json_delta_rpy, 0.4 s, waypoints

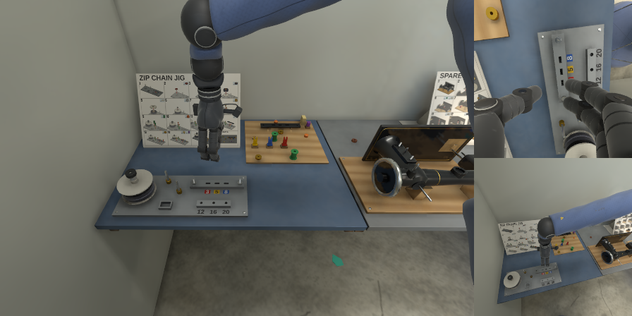R 655 16 156, -3 1 -100, -96 28 3, 33, tips 0 -28 176, 15 27 178, -15 27 178. Base. Head -5 43. Camera 139 -11 595, 73 -6 -68, -9 -100 0

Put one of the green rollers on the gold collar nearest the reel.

{"arm": {"position": {"x": 44.8, "y": -141.2, "z": -24.9}, "rotation": {"roll": -0.4, "pitch": -0.9, "yaw": 4.8}, "grip": 0.21, "thumb": {"thumb_x": 0.0, "thumb_y": 0.5, "thumb_z": -0.1}, "index": {"index_x": 0.0, "index_y": 0.7, "index_z": -0.1}, "middle": {"middle_x": 0.0, "middle_y": 0.1, "middle_z": -0.1}}, "head": {"pan": 0.0, "tilt": 0.1}}
